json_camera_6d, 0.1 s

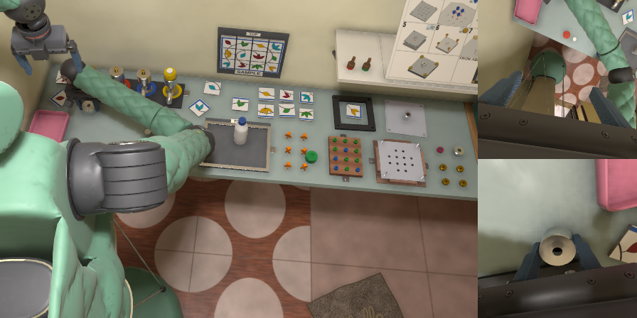R -568 -198 1640, -6 48 88, -100 -9 -2, 50. L -456 -225 1065, -6 48 88, 99 -6 10, 110. Camera 2200, 6 -48 -88
{"right": {"position": [-0.568, -0.198, 1.640], "rotation": [-0.070, 0.874, -0.481, -0.996, -0.090, -0.019], "gripper": 0.050}, "left": {"position": [-0.456, -0.225, 1.065], "rotation": [-0.106, -0.875, 0.472, 0.992, -0.065, 0.104], "gripper": 0.110}}

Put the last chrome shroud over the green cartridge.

{"right": {"position": [-0.568, -0.201, 1.634], "rotation": [-0.070, 0.874, -0.480, -0.996, -0.090, -0.018], "gripper": 0.044}, "left": {"position": [-0.456, -0.225, 1.065], "rotation": [-0.106, -0.875, 0.472, 0.992, -0.064, 0.104], "gripper": 0.110}}
